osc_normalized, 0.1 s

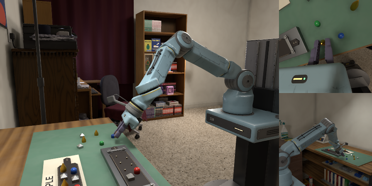R 767 120 825, 61 -11 -79, -19 -98 -2, 14. Base. Camera 965 822 1095, -37 -91 -17, -93 38 0

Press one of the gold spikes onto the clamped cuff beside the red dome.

[0.016, 0.102, 0.067, 0.001, -0.004, 0.017, 1.00, 0.000, 0.000, 0.000]
